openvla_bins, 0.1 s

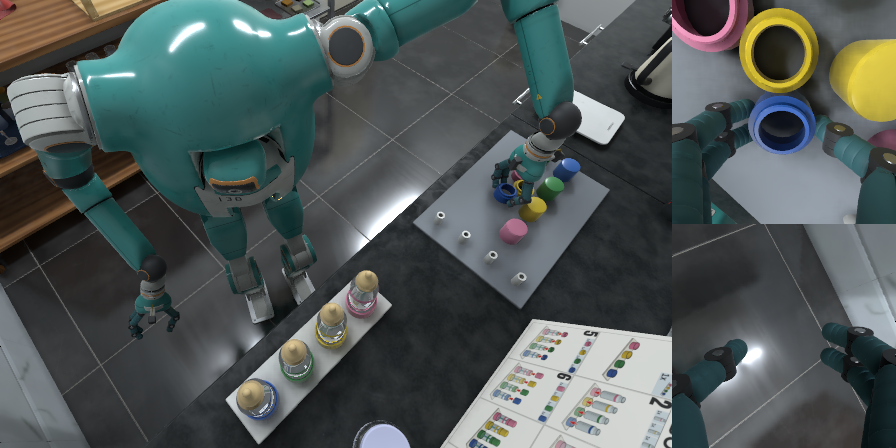R -536 313 1042, -22 84 49, -89 3 -45, 61, tips 0 -39 145, 12 39 146, -12 39 146. L 428 -79 884, -3 52 86, 21 84 -50, 44, tips 0 30 145, 12 -31 147, -12 -30 146. Base. Camera 1536, 3 -51 -86

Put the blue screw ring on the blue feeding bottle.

128 128 128 128 128 128 123 128 128 128 128 128 128 128 128 128 127 123 116 128 126 125 59 128 128 128 128 128 128 128 128 128 128 128 128
